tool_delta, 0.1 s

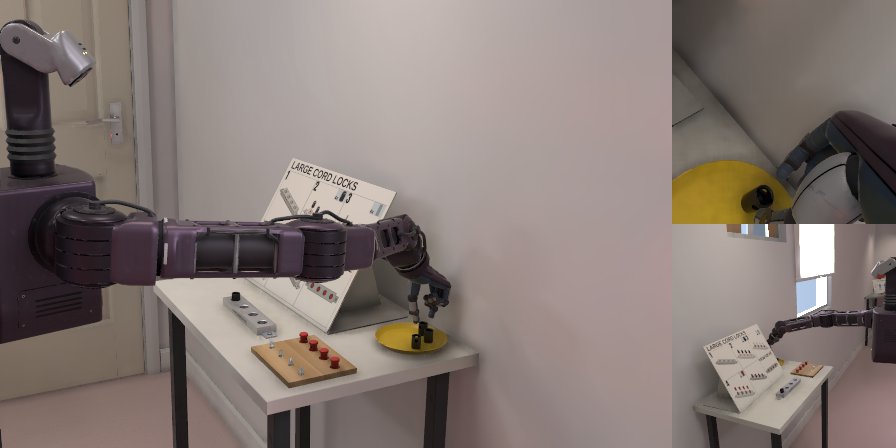R 179 538 1382, 0 100 0, 77 1 64, 16, tips 13 19 105, 13 59 105, 5 36 62, -8 34 55, -18 33 50. Base. Camera 583, 1 25 97, 100 -2 0

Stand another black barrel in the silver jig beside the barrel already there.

R501500501499500500501t500500500i500500500m500500499r500500499l500500500 B500500500
